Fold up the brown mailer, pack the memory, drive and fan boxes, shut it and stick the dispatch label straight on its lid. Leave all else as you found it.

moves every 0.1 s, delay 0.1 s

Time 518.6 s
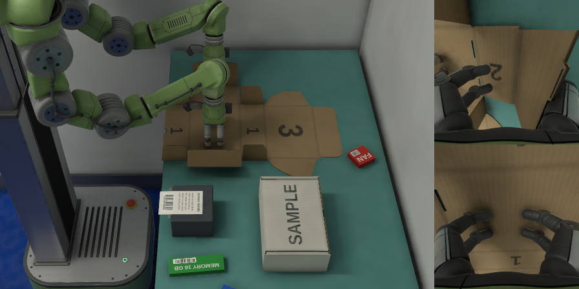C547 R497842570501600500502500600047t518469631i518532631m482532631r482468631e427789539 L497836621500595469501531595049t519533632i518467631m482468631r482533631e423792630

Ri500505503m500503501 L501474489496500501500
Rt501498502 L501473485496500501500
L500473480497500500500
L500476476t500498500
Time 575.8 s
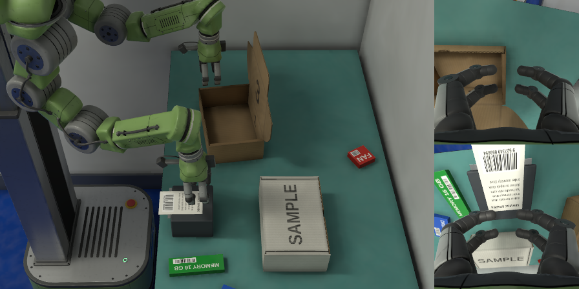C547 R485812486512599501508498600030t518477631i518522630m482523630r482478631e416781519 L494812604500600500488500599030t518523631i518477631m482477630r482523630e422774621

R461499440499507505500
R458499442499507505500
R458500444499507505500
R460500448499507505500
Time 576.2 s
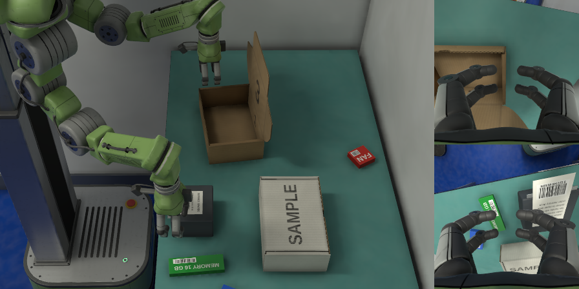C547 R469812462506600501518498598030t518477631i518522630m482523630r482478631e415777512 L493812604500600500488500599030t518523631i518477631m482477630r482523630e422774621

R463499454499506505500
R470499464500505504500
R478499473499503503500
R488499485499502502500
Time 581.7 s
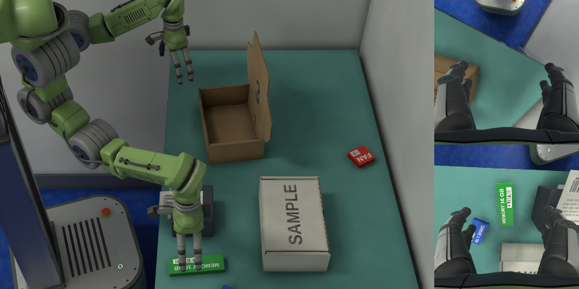C547 R482813455500600500494500600115t518435647i518565647m482565647r482435647e424774500 L467812619500600500457500590126t518574646i518426647m482426646r482574646e394774612

R501509500t500507500i500489500m500489500r500511500e500503501
R501510500500499500500t500506500i500489500m500489500r500511500
R501512500t500505500i500489500m500489500r500511500
R502513501t500506500i500489500m500489500r500511500
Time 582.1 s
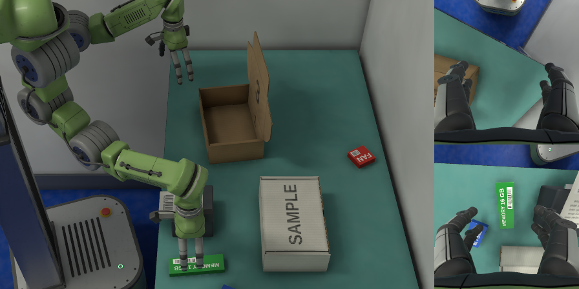C547 R483818455499600501493499600092t518444647i518552647m482552647r482449647e424776500 L467812619500600500457500590126t518574646i518426647m482426646r482574646e394774612

R502514500499499499500t500507500i500489500m500489500r500511500
R502515500t500508500i500489500m500489500r500511500
R501514500t500509500i500495500m500496500r500505500
R501512500t500509500i500496500m500495500r500504500
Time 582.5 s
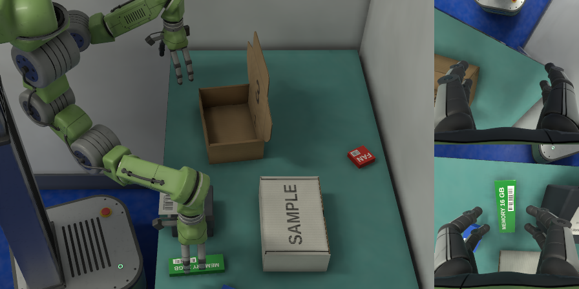C547 R484825455500600500492500600070t518453647i518540647m482540647r482461647e424780500 L467811619500600500457500590126t518574646i518426647m482426646r482574646e394774612

R500511500t500509500
R500510500t500500499i500494499m500494499r500506499
R500509500500499500500t500503499i500489498m500489498r500510498
R500508501t500501500i500499500m500499500r500501500
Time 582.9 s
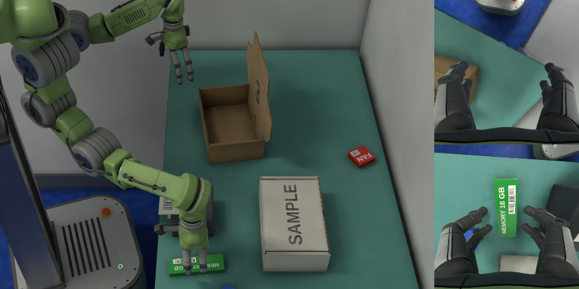C547 R485830454500600500491500600059t518459646i518534646m482534646r482466646e425782500 L467812619500600500457500590126t518574646i518426647m482426646r482574646e394774612

R499508501t500504500i500504500m500503500r500496500
R499508501r500494501
R499508500t500501500i500503500m500503500
R499508500
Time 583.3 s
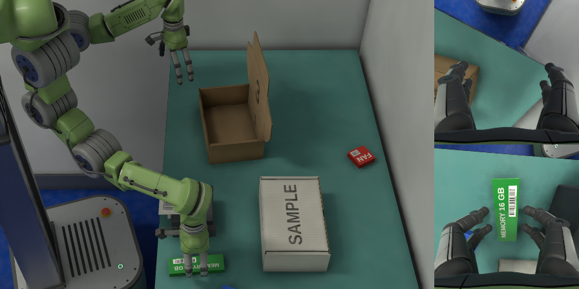C547 R485833454500600500491500600058t518463646i518537646m482536646r482463646e424783500 L467812619500600500457500590126t518574646i518426647m482426646r482574646e394774612

R499508500
R499507501
R499506501
R499504501
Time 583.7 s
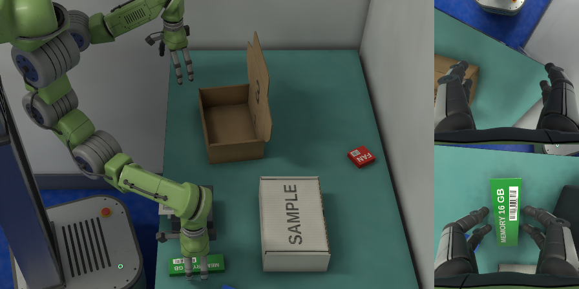C547 R485837454500600500491500600059t518462646i518537646m482537646r482463647e424785500 L467812619500600500457500590126t518574646i518426647m482426646r482574646e394774612

R499502500
hold
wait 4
R498499501
hold
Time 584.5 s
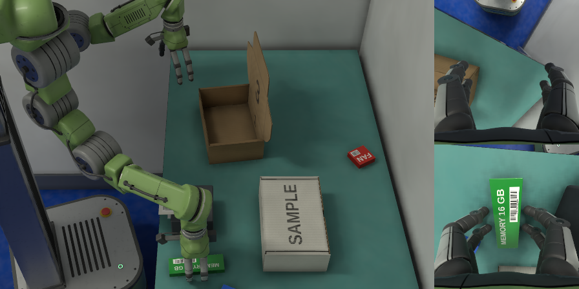C547 R485838454500600500491500600059t518462646i518537646m482537646r482463647e424785501 L467812619500600500457500590126t518574646i518426647m482426646r482574646e394774612

hold
hold
Rt500505500i500495500m500495500r500505500
hold
Rt500505500i500495500m500495500r500505500
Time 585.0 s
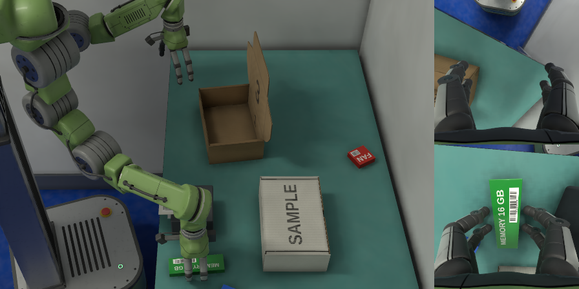C547 R485838454500600500491500600052t518466647i518534646m482534646r482466647e424785501 L467812619500600500457500590126t518574646i518426647m482426646r482574646e394774612

Rt500505500i500495500m500495500r500505500
Rt500505500i500495500m500495500r500505500
Rt500505500i500495500m500495500r500505500
Rt501500500i500500501m500501500r500505500
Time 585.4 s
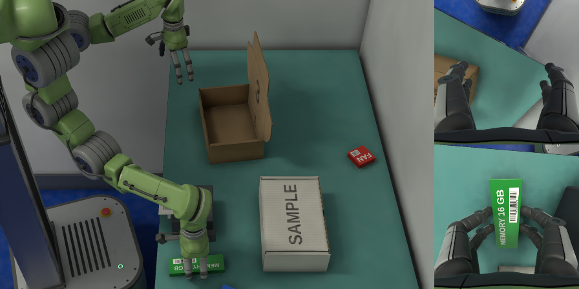C547 R485838454500600500491500600043t518471647i518530647m482530647r482470647e424785501 L467812619500600500457500590126t518574646i518426647m482426646r482574646e394774612

Rt500503499i500495499m500495499r500505499
R499499501t500508498i500488497m500488497r500511497
Rt500511497i500483495m500483495r500515495
Rm500484496
Ri500485496r500514496
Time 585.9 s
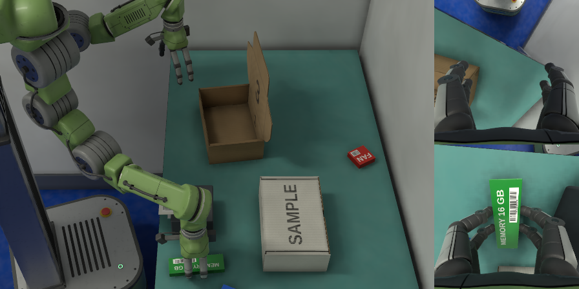C547 R485838454500600500491500600041t519472646i518529646m482528646r482472646e424785501 L467812619500600500457500590126t518574646i518426647m482426646r482574646e394774612

hold
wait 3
R499493500
R499483501
R499470501
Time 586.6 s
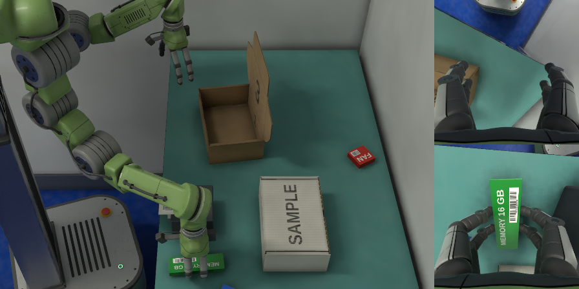C547 R485835454500600500491500600040t519472646i518529646m482528646r482472646e424784501 L467812619500600500457500590126t518574646i518426647m482426646r482574646e394774612

R499458501
R500452508
R504451520
R508462537
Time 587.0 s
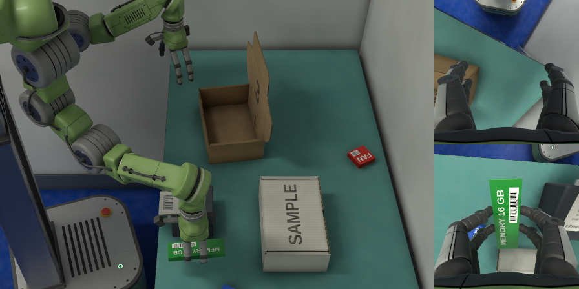C547 R486816458500600499491501600040t519472646i518529646m482528646r482472646e425776501 L467812619500600501457500590126t518574646i518426647m482426646r482574646e394774612

R512480555
R514494565
R515499568
R515500568501499500500
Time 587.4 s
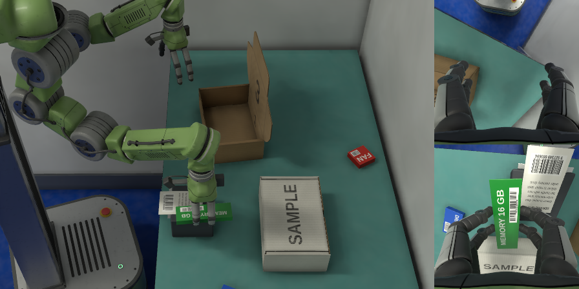C547 R492811483500600499491501600040t519472646i518529646m482528646r482472646e424775509 L467812619500600500457500590126t518574646i518426647m482426646r482574646e394774612

R515500568
R515500568
R515500568501499500500
R515500568
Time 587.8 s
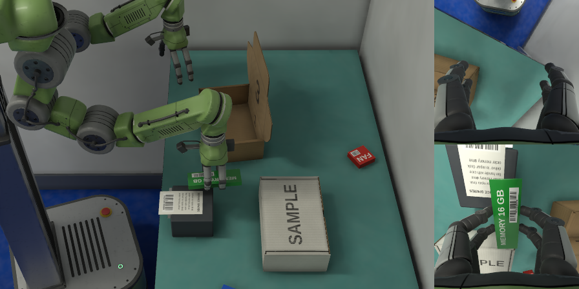C547 R498812511500600499490501599040t519472646i518529646m482528646r482472646e426776515 L467811619500600501457500590126t518574646i518426647m482426646r482574646e394774612

R516499568
R515499568
R515499568501499499500
R514499566
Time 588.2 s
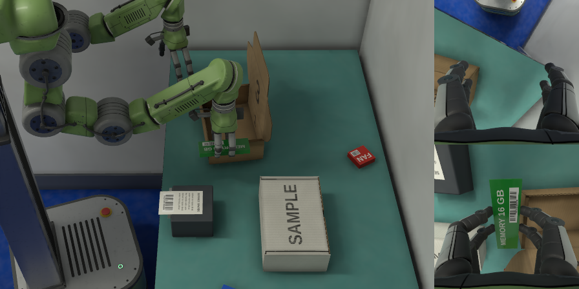C547 R505812539500600499489501599040t519472646i518529646m482528646r482472646e435777524 L467812619500600501457500590126t518574646i518426647m482426646r482574646e394774612

R513499560
R511499549
R508499537
R504499523
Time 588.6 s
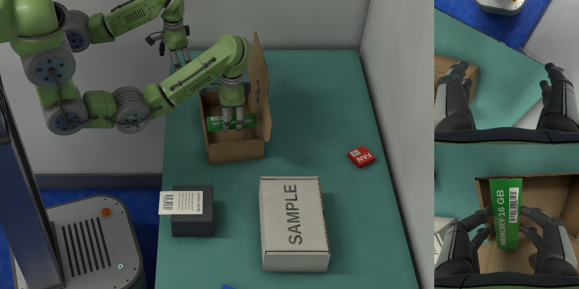C547 R510812561500600499489501599040t519472646i518528646m482528646r482472646e443776533 L467812619500600500457500590126t518574646i518426647m482426646r482574646e394774612

R501498510
hold
hold
hold
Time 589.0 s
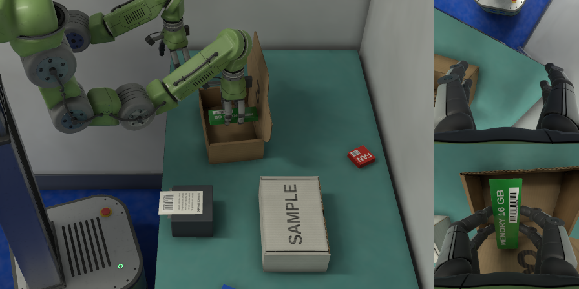C547 R510812563500600500489500599040t519472646i518528646m482528646r482472646e444776535 L467811619500600500457500590126t518574646i518426647m482426646r482574646e394774612

hold
hold
R500500499
hold
hold
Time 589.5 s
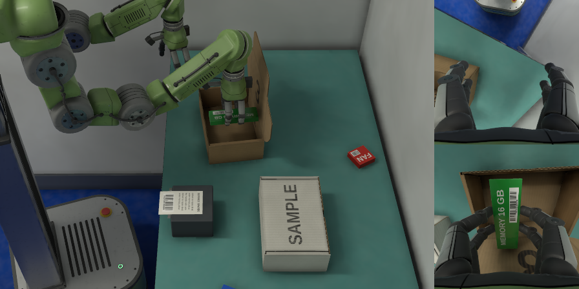C547 R510812563500600500489500599040t519472646i518528646m482528646r482472646e444777535 L467812619500600500457500590126t518574646i518426647m482426646r482574646e394774612

hold
R499510502500499500500
R499523505e498511501
R500535505500499500500
R500541503
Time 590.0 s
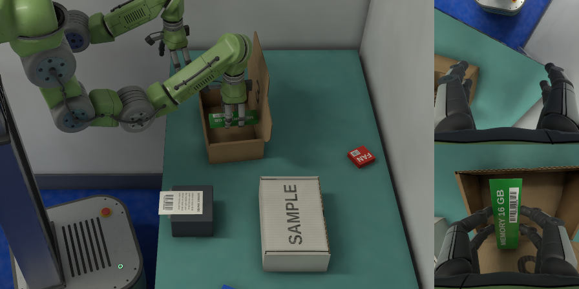C547 R511818564500600500488500599040t519472646i518529646m482528646r482472646e443781535 L467812619500600500457500590126t518574646i518426647m482426646r482574646e394774612

R499539501
R499531500
R499523499
R499516499
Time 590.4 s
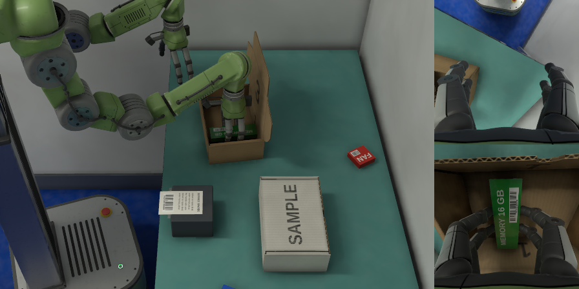C547 R511834565499600500487500599040t519472646i518528646m482528646r482472646e442787534 L467812619500600500457500590126t518574646i518426647m482426646r482574646e394774612

R499509499
hold
hold
Rt499507499i501489498m501489498r501510498
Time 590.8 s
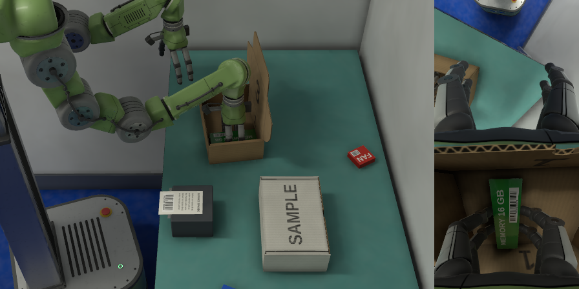C547 R511837565500600500487500599041t518472646i518529646m482529646r482472646e441788534 L467812619500600500457500590126t518574646i518426647m482426646r482574646e394774612

Rt500502499i500496499m500496499r500504499
Rt500499500i500501500m500501500r500499500
Rt500499500i500501500m500501500r500499500
Rt500498500i500502500m500502500r500499500
Rt500498500i500502500m500502500r500498500
Rt500494500i500506500m500506500r500494500
Rt500489500i500511500m500511500r500488500
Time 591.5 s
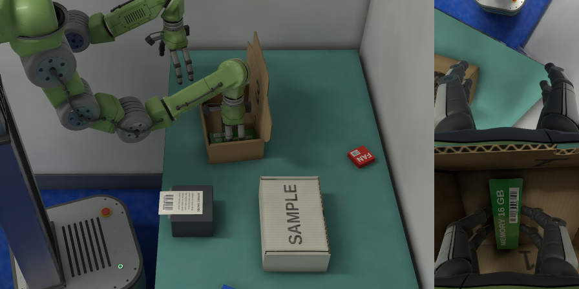C547 R511837565500600500487500599047t518469646i518532646m482532646r482469646e441788534 L467812619500600500457500590126t518574646i518426647m482426646r482574646e394774612

Rt500488500i500512500m500512500r500483500
Rt500491500r500487500
Rr500495500
hold
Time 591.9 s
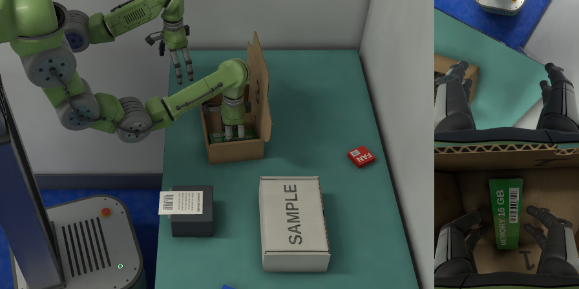C547 R511837565500600500487500599071t518456646i518543646m482543646r482454647e441788534 L467812619500600500457500590126t518574646i518426647m482426646r482574646e394774612

R499498500
R499489500r500501500
R499478500
R499465500
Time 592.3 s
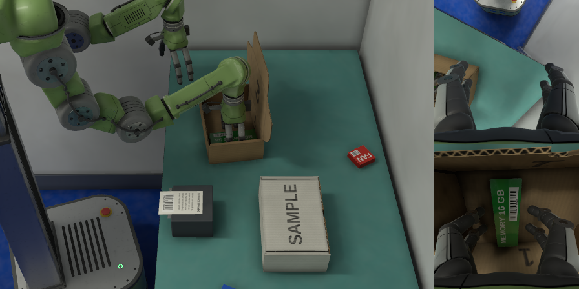C547 R511833565500600500487500599073t518455646i518544646m482544646r482454647e442786534 L467812619500600500457500590126t518574646i518426647m482426646r482574646e394774612

R499456498
R499452487500501500500
R499456472500503500500
R498473453500505501500
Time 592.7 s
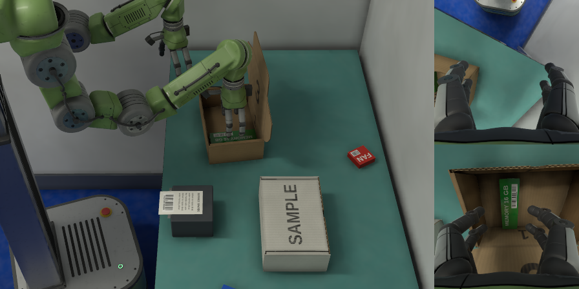C547 R511815559501600500489500599073t518455646i518544646m482544646r482454647e443779532 L467812619500600500457500590126t518574646i518426647m482426646r482574646e394774612

R498490439499507501500
R497500432499508501500
R498501431500508500500
R498502431500508500500
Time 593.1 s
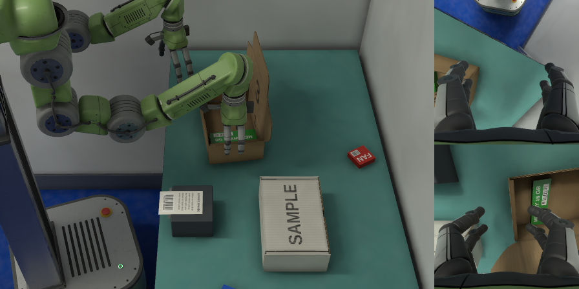C547 R510813533500600501500499600073t518455646i518544646m482544646r482454647e439778522 L467811619500600500457500590126t518574646i518426647m482426646r482574646e394774612

R498501432499507500500
R497501432499507500500
R497501432499508500500
R497502431499508500500
